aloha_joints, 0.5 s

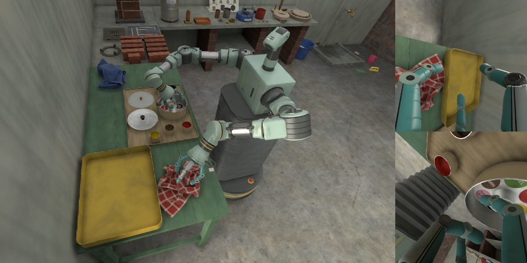R joints 88 24 -95 67 -107 133 -104, 474 -143 134, -60 14 -79, 9 -97 -24, 68, tips 0 29 102, 42 24 147, -42 25 147. L joints -38 134 24 113 75 -62 -48, 584 420 256, 64 34 -69, 48 53 70, 80, tips 0 48 147, 42 -24 147, -42 -24 147. Torso joints 303. Base. Camera 717 820 1038, -25 -60 -76, -95 28 9
[-0.662, 2.331, 0.412, 1.979, 1.318, -1.088, -0.834, 0.57, 0.000, 0.048, 0.147, 0.042, -0.024, 0.147, -0.042, -0.024, 0.147, 1.533, 0.427, -1.652, 1.162, -1.871, 2.320, -1.810, 0.48, 0.000, 0.029, 0.102, 0.042, 0.024, 0.147, -0.042, 0.025, 0.147, 0.303, 0.000, 0.000, 0.000]

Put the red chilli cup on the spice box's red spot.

[-0.662, 2.331, 0.412, 1.980, 1.318, -1.088, -0.834, 0.57, 0.000, 0.049, 0.147, 0.042, -0.024, 0.147, -0.042, -0.024, 0.147, 1.626, 0.232, -1.838, 1.202, -1.988, 2.384, -1.859, 0.48, 0.000, 0.028, 0.102, 0.042, 0.024, 0.147, -0.042, 0.024, 0.147, 0.303, 0.000, 0.000, 0.000]
